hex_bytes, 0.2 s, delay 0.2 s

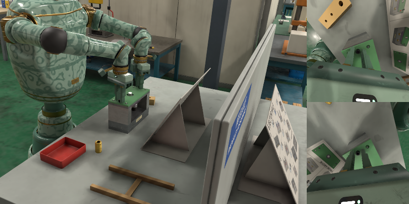R -116 532 1207, 0 100 0, -73 0 68, 21. L -39 533 1380, -1 100 0, 51 0 -86, 22. Base. Camera 687, 2 41 91, 100 -5 0

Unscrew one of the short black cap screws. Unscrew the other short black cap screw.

8097FC7FC8067EDD92CF08058008088087FFD8FCDB800800800
